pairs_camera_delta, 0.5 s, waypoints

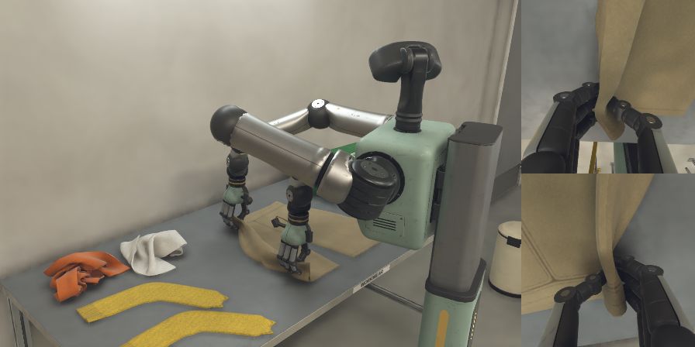R -89 178 1843, -4 95 32, -80 16 -58, 3, tips 0 -6 142, 23 9 145, 0 14 146, -23 8 145. L 103 276 1527, -3 94 33, 74 -20 65, 1, tips 0 6 142, 23 -8 144, 0 -13 146, -23 -7 144. Base. Camera 814, 2 -94 -34

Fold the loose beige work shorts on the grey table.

R: position x=+6 y=-20 z=-2 grip=-3 thumb thumb_x=+0 thumb_y=+7 thumb_z=-3 index index_x=+0 index_y=-3 index_z=-1 middle middle_x=+0 middle_y=-9 middle_z=-3 ring ring_x=+0 ring_y=-3 ring_z=-1 | L: position x=+17 y=-49 z=+0 grip=-1 thumb thumb_x=+0 thumb_y=-8 thumb_z=-3 index index_x=+0 index_y=+3 index_z=-1 middle middle_x=+0 middle_y=+9 middle_z=-3 ring ring_x=+0 ring_y=+2 ring_z=+0 | base forward=+0 left=+0 turn_left=+0.0
